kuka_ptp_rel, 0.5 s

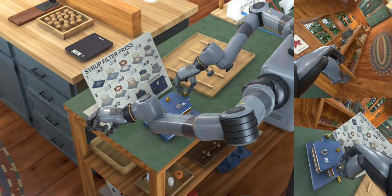R joints 71 51 -84 129 37 -68 77, 483 20 141, 0 0 -100, 88 47 0, 19, tips 16 28 123, 25 67 124, 6 60 121, -13 40 66. L joints 66 123 -94 126 13 -39 106, 540 506 267, 37 24 -90, -78 -45 -44, 46, tips 17 -15 124, 26 -78 125, 6 -78 125, -13 -40 67. Torso joints 710. Base. Camera -221 1238 1294, 46 -61 -65, -81 -58 -3

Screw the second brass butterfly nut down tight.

R: PTP_REL {A1 -0.43, A2 1.16, A3 -0.37, A4 -0.62, A5 1.25, A6 5.34, A7 -6.23}
R: GRIP(30.1)
R: SET_thumb({thumb_x 0.4, thumb_y 0.5, thumb_z -0.4})
R: SET_middle({middle_x 0.0, middle_y 6.5, middle_z 2.6})
L: PTP_REL {A1 -0.01, A2 -0.17, A3 0.00, A4 -0.24, A5 0.09, A6 0.09, A7 -0.06}
